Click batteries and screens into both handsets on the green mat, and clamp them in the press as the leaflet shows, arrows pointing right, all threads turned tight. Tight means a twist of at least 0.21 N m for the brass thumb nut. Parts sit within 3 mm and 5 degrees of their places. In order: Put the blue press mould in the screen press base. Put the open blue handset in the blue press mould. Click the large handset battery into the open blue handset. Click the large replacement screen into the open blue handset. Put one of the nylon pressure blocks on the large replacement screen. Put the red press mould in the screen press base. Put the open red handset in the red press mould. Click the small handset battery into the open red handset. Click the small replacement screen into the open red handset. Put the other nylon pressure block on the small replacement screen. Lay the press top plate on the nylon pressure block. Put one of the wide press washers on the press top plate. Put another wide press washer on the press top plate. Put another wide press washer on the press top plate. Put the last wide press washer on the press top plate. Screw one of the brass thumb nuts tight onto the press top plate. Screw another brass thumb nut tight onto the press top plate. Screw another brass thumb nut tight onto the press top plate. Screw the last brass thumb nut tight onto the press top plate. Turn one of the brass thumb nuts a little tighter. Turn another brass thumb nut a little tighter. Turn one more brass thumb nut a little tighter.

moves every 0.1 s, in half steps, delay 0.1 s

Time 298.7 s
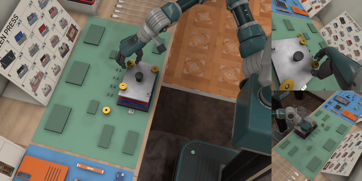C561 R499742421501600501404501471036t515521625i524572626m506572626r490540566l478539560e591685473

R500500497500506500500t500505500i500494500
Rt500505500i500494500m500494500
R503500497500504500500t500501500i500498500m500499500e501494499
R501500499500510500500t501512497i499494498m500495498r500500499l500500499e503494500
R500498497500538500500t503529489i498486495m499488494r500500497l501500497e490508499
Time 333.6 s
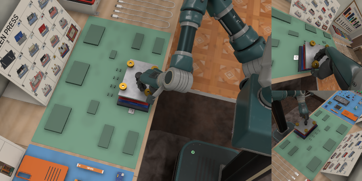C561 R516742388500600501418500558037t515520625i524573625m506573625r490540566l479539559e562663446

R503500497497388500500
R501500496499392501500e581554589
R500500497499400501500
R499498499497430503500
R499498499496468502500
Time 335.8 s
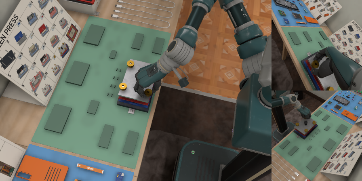C561 R516742388500600501402500480023t515527624i524564625m506564625r490540565l479539559e578675465

R501500499501586499500t502524493l501500497
R500498497501606501500t503526491i498487496m499490496r500500497
R500498497501612501500t503530488i498485495m500488495r500500497l501501497
R501498499503612500500t504533486i498483494m500486494e424450402
R500498500503612500500t506535484i497483493m500485493r500500497
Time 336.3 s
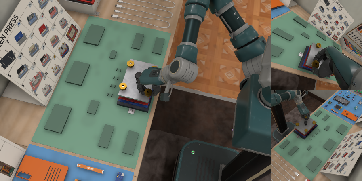C561 R516742388500600500426500567020t513529624i525563625m506564624r491540561l479540554e560667448

R500498500503612500500t507536483i496482493m500484492r500500497l500500498e443474411
R501498501503614500500t507534485i496483494m500486493l500500498e454486423
R501498501503614500500t507531487i497485494m499487494r499501497e465486431
R503498500503612500500t507529488i498486495m499489495l500501499e478476435
R503498500500612500500t506526490i498487495m500490496l500501499e485482448
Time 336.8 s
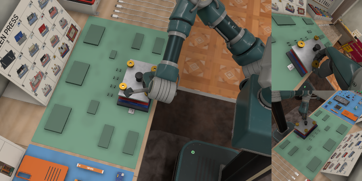C561 R516742387500600501506499600020t514529624i524564625m505563624r490541557l479540552e549662428

R503498500500612500500t506525491i498488496m500491496r500501499e482508478
R503498500500612500500t505523492i497488496m500492497l500501499
R503500500500612500500r500502499
R503498500500614500500t505522492
R503498500500614500500t505524492
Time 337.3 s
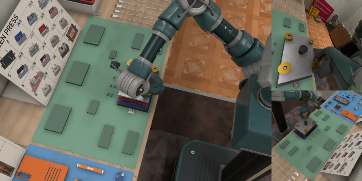C561 R516743387499600501587500550021t515528624i524564625m505564624r490543556l478542551e546665427

R503498500499612499500t505526490i497487495m500491496e516508539
R503498500497612500500
R504498498499612501500
R504498498499612501500t505528490i498485495m500490496e544522580
R503498497499614501500t506530489
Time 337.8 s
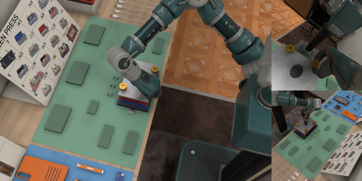C561 R516743388500600502589501455020t514528624i524564625m505563624r490543556l478542551e553667440

R503498497497614500500t506530488m500489495e564518582
R503498497499612501500e572516578
R503498497499612501500e578516575
R501498496499614501500t509528489m501489496e581508562
R500498497497614503500
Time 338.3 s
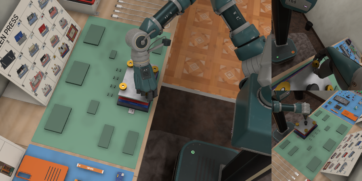C561 R517743388501600502501502400020t511529623i525563625m506564624r490543556l478542551e571670459

R500498497497612503500
R500498494499604501500t510526490i496486495
R500498497499570501500
R500498497t512525491i496487495m499490495
hold
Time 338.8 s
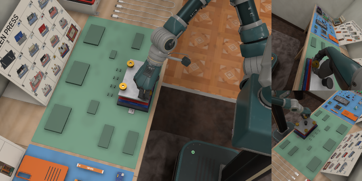C561 R516743388501600501445501417020t511529623i523564625m507564624r490543556l478542551e583654454

Rm499490496
Rt509520494i499489497m500493498
R503498497499504501500t503507498i500496499m500498499
R501498499499508501500t499500500i500501500m500501500
R501498499500510500500t500499500m500502500
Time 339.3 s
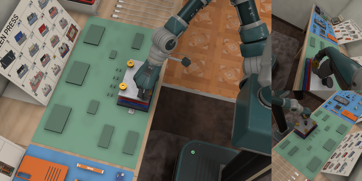C561 R516743388500600500443500418022t511528623i524565625m506564624r490543556l478542551e583654453

R503498497501502501500t500498500i499502500m500502500e500506506
R501500496501460501500t501498500i500502500m500502500e483568549
R501500499500416500500t501494500i500506500m500506500r500499501l500499501
R499500504500392500500t503494500m500506500r500498504
R500500500500386500500t503496501m500505501r500499504l500498505
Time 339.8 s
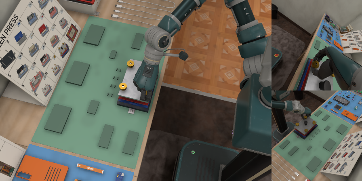C561 R516743388500600502485501401034t512522624i523570625m506570624r490542557l478541552e577670462

R503498494500386500500r500499507e419548473
R502498491499386499500i500501501
R503498494499386499500t501501500r500499505l501499503
R503500497501386499500r500500502l501499503
R501500499501386499500r500500502e428504430
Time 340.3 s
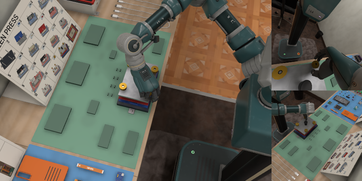C561 R517743388499600501582501443037t515521624i523572626m506573625r490540565l479538558e557679451

R500498497501386499500
R501498496501386499500l500501501
R503500497501386501500e460494440
R503500497501386501500e475458432
R503500497503386500500e491430427
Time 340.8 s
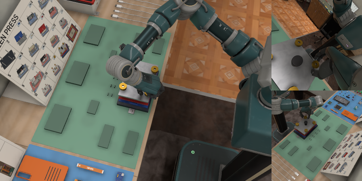C561 R516743388500600500596501529037t515521624i523572626m506573625r490540566l479539559e545675435

R501498499503386500500e501434439
R501498499501386499500e508454464
R500498500500386500500e517456478
R501500499500388500500
R503498497500388500500e526474516
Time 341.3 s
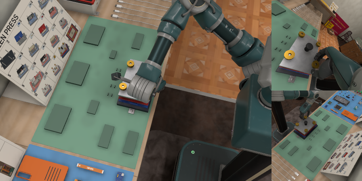C561 R516743388500600500525500597037t515521624i523572626m506573625r490540566l479539559e548662427

R501498499500388500500
R501498499500386500500
R500500497500386500500
R500500497500388500500
R501500496500388500500
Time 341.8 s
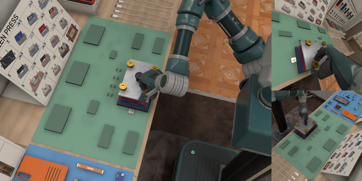C561 R516742388500600501431500573037t515521624i523572626m506573625r490540566l479539559e558662441

R503500497500388500500
R503500497497388500500
R501500499497392500500e584552586
R501498499497400500500
R499498499499430501500
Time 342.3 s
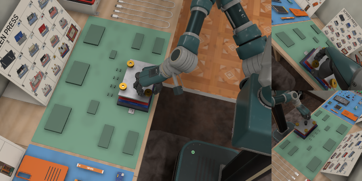C561 R516742388500600502401501485037t515521624i523572626m506573625r490540566l479539559e577673463

R497498497497468503500
hold
hold
R501500499499504499500t500501500i500497499m500499500
Rt500507500i500493499m500493500
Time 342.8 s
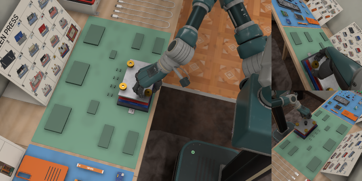C561 R516742388499600501404500472035t515521624i523571625m506572625r490540566l479539559e580675466

R500500497501504499500t500511500m500489500
R500500497501504499500t500505500m500495500
R500500497500506500500t500499500i500496500m500495500
R501500499500512500500m500500499
R501502499501546499500i500499501
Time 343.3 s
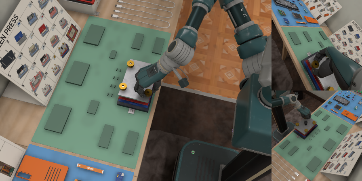C561 R516742388500600501403500477025t514525625i523565625m506564626r490540566l479539559e578675465

R501500499501584499500t502520495i499493498m500492497r500500499l500500499
R501500496501604501500t505537485i498484494m499483493r500500497l500500497
R501498496503608503500t508548475i497477490m499478489l501500497
R501498499503610500500t511546476i497479491r500500497
R501498499503612500500t515543478i496479491m500479489r500500497l501501498e430474410
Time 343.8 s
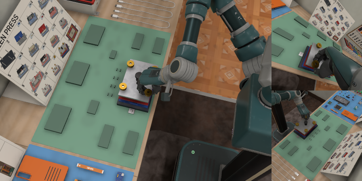C561 R516743388500600500418500557014t504533622i526562625m506561624r490540563l479539556e561666448

R500498497503612500500t519535484i495482493m500482491l501501498
R500496497503610500500t520528488i495485494m501488494r500500497l500500498
R500498497501610501500t520522493i495488496m504493498r500500497l500500498e463490434
R497498494501610501500t520514496i496491497m500496498l500500498e473482435
R493496493501612501500t511508499i498496499m501500500r500501497l500501498e479488449
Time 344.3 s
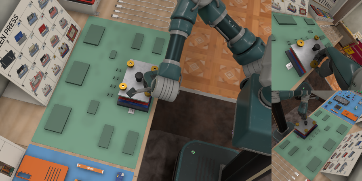C561 R518743388500600501501499600007t505537621i524563625m506554622r490540559l479540553e549663429

R490498496500612503500t510503500i499497499m500504501l500501498e482504473
R486498498500612503500t510498502i500499500m500505503e487514491
R487498499499612501500t512498503i500497500m500501502r499501499e492516503
R492498500500612500500t513499502r499501500l500500501
R493498502499612501500t513500502r500501501l500500502
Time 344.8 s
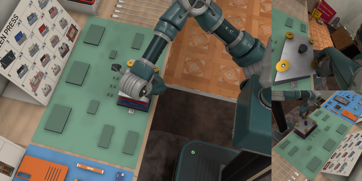C561 R518743387500600501583499556009t503537622i523564626m506558625r490542557l478541551e546665426

R493500505499612501500t513498502i500497499m500499500r500500502
R496500504499610501500t511500501m499500500r500499503l501499503e522504544
R499500504500610500500t511501501m500499499r500499503
R497500506500612500500t512499501r500499503l501499503e540510569
R498500509500612500500e550524585
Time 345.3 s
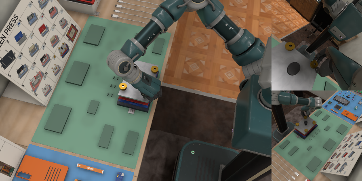C561 R516743387500600501589500454017t506530624i524564625m506560625r490541561l479540556e552667438

R503500506499612501500t508502500i500498500r500500502l500500502e560520586
R503498503499612501500t508505500e569514581
R503498500499604501500t504512498i499497500m500493498e570510569
R501500499499568501500t504518496i499495499m499489497r500500498l500500498
Rt504517496m499489496r500500497
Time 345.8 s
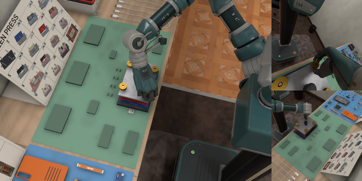C561 R516743388500600501532501405021t507528624i524564626m507564626r490541563l479540557e567669455

R501500499500506500500t504513497i499496499m499490497
Rt505510498i499497499m500492497r500500497l501501498
Rt504507499i500498499m500494498
R501500499500504500500t501502500i500499500m500498500r500501500l501500500
R503500497500506500500t499500500i500501500m499500500r500500502l500499501
R501500499500508500500t500499500m500501500
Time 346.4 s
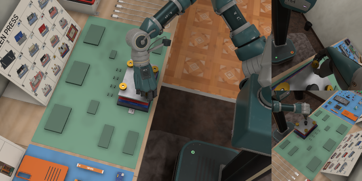C561 R516743387500600501529501404022t507527624i525564626m507564627r490541559l479540554e568669456

R501500499500510500500t501499500i500502500m500502500
R501500499500510500500t501498500i500503500m500503500
R501498499501500501500t503495500i500506500m500506500r500500501l500500501
R501488499501460501500t506492500i500508500m500510499r500500502l500500502
R501476496500418500500t506495500m500507499
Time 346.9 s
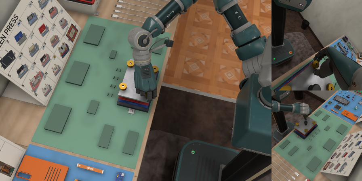C561 R517743388500600501526501404031t508523624i524569626m506569627r490541561l478540555e567669456

R498468496500394500500t505498500i499503500m500503499r500500502l500500502
R497466500500388500500t503501500m500499500r500500502
R498468509501386499500t502501500r500500502l500500502e440502438
R495472514501386499500m500499500r500500502e449498438
R490480520501388499500e459500447
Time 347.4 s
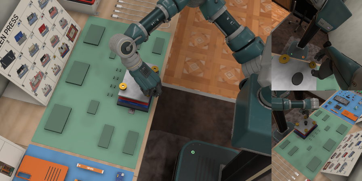C561 R516735389500600500593501464038t514520624i523574626m506573626r490541564l478539558e552671442

R487488526501388499500t501500500r500499501l501500501e472488450
R485494529500388500500e489458447
R486496528501386501500e506438449
R487498529503386500500e515446465
R486500530503386500500e525456485
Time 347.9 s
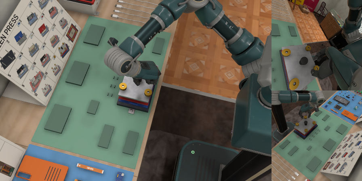C561 R512733396500600500581500559038t515520624i523574626m506573626r490540566l479539559e551662431

R485500532500388500500e532468510
R486498530500388500500e537482533
R487498529500386500500e544494553
R486498528501386501500e553504567
R486500528501386501500e560524586
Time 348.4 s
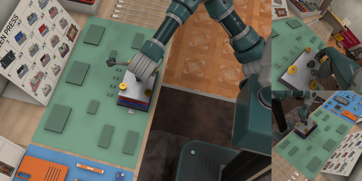C561 R508733405501600500494500600038t515520624i523574626m506573626r490540566l479539559e561657440

R484500526499388501500e570538598
R486498528499388501500e582546601
R486498528499388501500e590554594
R486498525499390501500e589564586
R486498525499396501500e582566571
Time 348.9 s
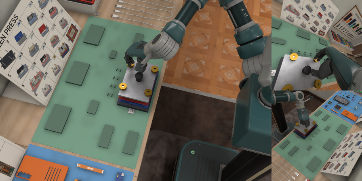C561 R504733413502600501413501550038t515520624i523574626m506573626r490540566l479539559e581669464

R487498523497404503500e569560554
R488502522497410503500e553552540
R487504521499422504500
R488512519499454504500
R491520516499484501500
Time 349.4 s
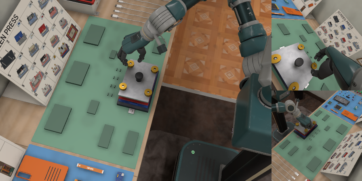C561 R500734419501600502403501475038t515520624i523574626m506573626r490540566l479539559e591681472

R495528509
R497532503
R501532499
R501526499
R503514497
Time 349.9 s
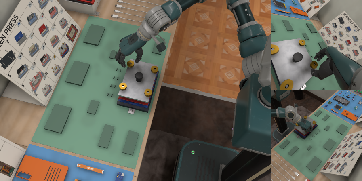C561 R499742421501600501404501472038t515520624i523574626m506573626r490540566l479539559e591684473

hold
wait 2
R501500499
Rt500504500i500494500m500496500
R500498497t500509500i500493500m500490500
R500498497500502500500t500511500i500492500m500492500
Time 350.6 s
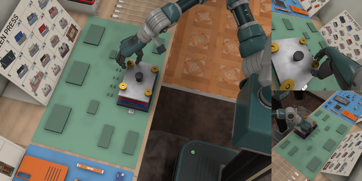C561 R499743421501600501404501472034t515522625i523571626m506571626r490540566l479539559e591684473

R500498497500504500500t500505500i500493500m500494500
R500498497500504500500t500504499i500496499m500497499
R500500497500504500500t502523492i499488496m499489495r500501498l500500498
R501500499500512500500t505538482i497481492m499482491r500500497
R501498499501542501500t505540481i497481492l501500497e492508500
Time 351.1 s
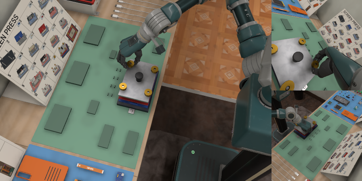C561 R499743421501600501403501476021t515528624i524564626m506563625r490540565l479540558e591684473

R500498497503570500500i497479492m499483492r500500497
R500498497501592499500m499482492r500500497l501500498
R500498500501604499500t511536484i497481493l500500498
R500498500503610500500t514532487i496485495m501484493r500500497l500500498
R501498501503614500500t515526490i496489496m500487494l500500498
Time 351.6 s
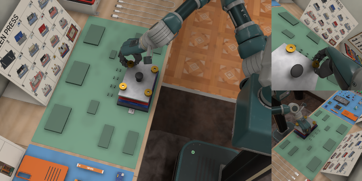C561 R499743421501600500411501545017t507530623i525561625m505564625r490540561l479540555e578680467

R501498501503614500500t516521493i497492497m500490496r500501497l500501498
R503498500503614500500t516517495i497494498m499492497l500501498e417480433
R503498500503614500500t514514497i498495499m500494498l500501498
R501498499501614499500r499501498e434478430
R498498496500614500500t515518495i498490497l500501499e444474431
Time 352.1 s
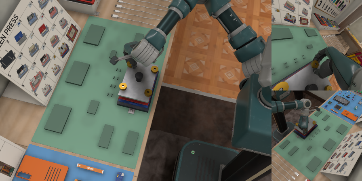C561 R500743421500600501489499599018t509529624i524563626m506559624r491541557l479541552e558675451

R496498496501614501500r499501499e454472432
R496500499500614500500r500502499e462492447
R499498499500614500500t516522493i498489496m499493498
R500500500500614500500t517525491i497487495m499491496
R499500501500614500500t517526491i497486495
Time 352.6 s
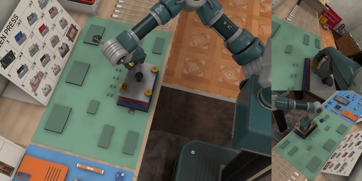C561 R500743420501600501577499564019t510529624i525564626m506561625r490543556l478542551e549674439

R499498501500614503500t517525491m500493497e495522509
R501498501500614503500i497485495
R501498501499616501500t517525491
R500498503499616501500
R502498507500588500500t517522492m500497499
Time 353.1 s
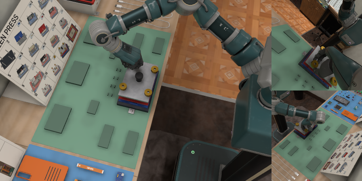C561 R499743419501600502593500462014t509532623i524564626m505557623r490543556l478542551e551678445

R505498510499546501500t507517495i498489497m500497499
Rt509512497i498491497m500499500
Rt510509498i498493498m500501500
Rt511506499i499494498m501502500
R505498507500504500500t511504500i499496499m501503501r500500501
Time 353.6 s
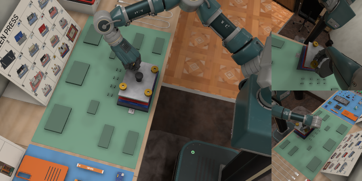C561 R499743419501600501584500445012t504533622i524563625m505557623r490543556l478542551e553679448

R505498507500506500500t511497502i499502500m501508502r500499502l500499501
R506498508500510500500t511490502i500507500m500513502r500498506l501498505
R505498507499510501500t511489502i500509500m500513502r500498509l501498508
R503500503499510501500t509492501i500508500
R500500497499508501500t504496500i500504500
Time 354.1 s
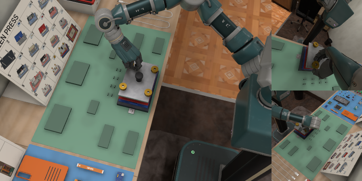C561 R500743421501600501579500439035t515522624i524572626m506572625r490541564l479539558e555679450

R500494494499480501500t501498500m500501500r500500502
R500484494499438501500t499500500
R498478493501406501500
R498476490501396501500t499501500
R499478486500394500500e480480460
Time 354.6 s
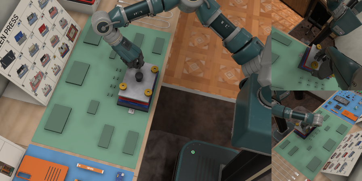C561 R499740420500600501598500481038t516520625i524573626m506573626r490541566l479539559e549677443

R498482482500396500500e487474464
R496486478501396499500e495458461
R496492475501396499500e503456467
R496494475500396500500e509464484
R496498475500396500500e516474501
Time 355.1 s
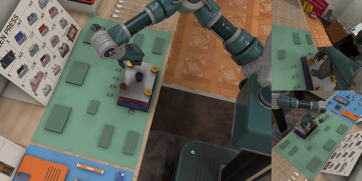C561 R498736415500600501567499574038t515521624i524573626m506573626r490541566l479539559e549668435

R496498475500396500500e520478510
R494500473500396500500e526482518
R496500472500396500500e531486528
R496500472500396500500e535496539
R497498473500396500500e537510552
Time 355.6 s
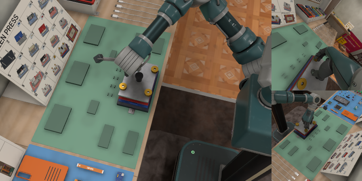C561 R496736409500600501489499599038t515521624i524573626m506573626r490541566l479539559e556663441

R494498473500396500500e541518559
R494500473499396501500e547520561
R494500473497396500500e550524561
R496498475497396500500
R494498473499396501500
